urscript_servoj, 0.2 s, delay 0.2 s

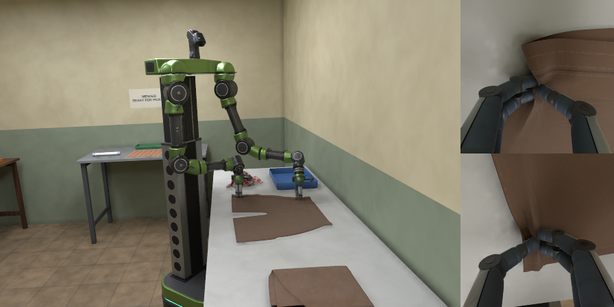R joints -56 -8 97 37 -72 111, 228 114 16, 0 0 -100, 48 -88 0, 0, tips 0 -6 140, 12 9 143, -12 9 144. L joints 11 12 73 39 -75 102, 564 250 16, 0 0 -100, 50 -86 0, 0, tips 0 6 140, 12 -9 143, -12 -10 144. Torso joints 719. Base. Camera 1356 -1509 709, -58 79 -21, 81 58 -4
servoj([-0.9820, -0.1394, 1.6889, 0.6483, -1.2513, 1.9330]) # right
rq_move(255) # right
set_thumb([0.000, -0.006, 0.140]) # right
set_index([0.012, 0.009, 0.143]) # right
set_middle([-0.012, 0.009, 0.144]) # right
servoj([0.1972, 0.2162, 1.2809, 0.6800, -1.3028, 1.7785]) # left
rq_move(255) # left
set_thumb([0.000, 0.006, 0.140]) # left
set_index([0.012, -0.009, 0.143]) # left
set_middle([-0.012, -0.010, 0.144]) # left
set_torso([0.719])
set_base([0.000, 0.000, 0.0000])

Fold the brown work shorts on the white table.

servoj([-0.9697, -0.1435, 1.6906, 0.6516, -1.2571, 1.9219]) # right
rq_move(233) # right
set_thumb([0.000, -0.013, 0.145]) # right
set_index([0.012, 0.013, 0.146]) # right
set_middle([-0.012, 0.014, 0.146]) # right
servoj([0.1879, 0.2217, 1.2710, 0.6796, -1.2944, 1.7836]) # left
rq_move(231) # left
set_thumb([0.000, 0.014, 0.145]) # left
set_index([0.012, -0.013, 0.146]) # left
set_middle([-0.012, -0.014, 0.146]) # left
set_base([0.000, 0.000, -0.0002])
